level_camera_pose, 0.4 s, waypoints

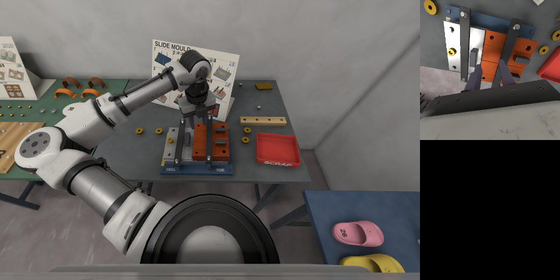R -42 466 408, -2 100 1, 91 1 41, 37. Base. Head 0 54. Camera 610, 0 81 58, 100 0 0
R489616352498600501591501541037 B500500500 E500500

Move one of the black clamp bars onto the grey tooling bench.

R499616348499600501600501500037 E499500
